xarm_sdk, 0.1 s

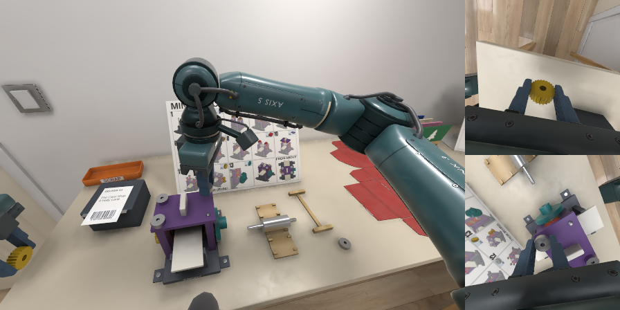R 389 5 1039, 0 2 -100, -95 30 0, 24. L 333 383 950, 1 0 -100, 100 5 1, 37. Base. Head -8 35. Camera 117 -12 1305, 81 -11 -57, -14 -99 0
right.set_servo_cartesian([389.1, 5.4, 1039.4, 179.7, 1.0, -107.3])
right.set_gripper_position(187)
left.set_servo_cartesian([333.1, 383.4, 950.1, 179.5, 0.2, 93.0])
left.set_gripper_position(288)
base.move(0.0, 0.0, 0.0)
head.move(-8.0, 34.9)

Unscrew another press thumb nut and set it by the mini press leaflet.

right.set_servo_cartesian([396.2, -15.7, 1063.4, 179.9, 0.5, -123.3])
right.set_gripper_position(1)
left.set_servo_cartesian([333.0, 383.8, 950.7, 179.4, 0.2, 93.0])
left.set_gripper_position(2)
base.move(-0.1, -0.2, 0.0)
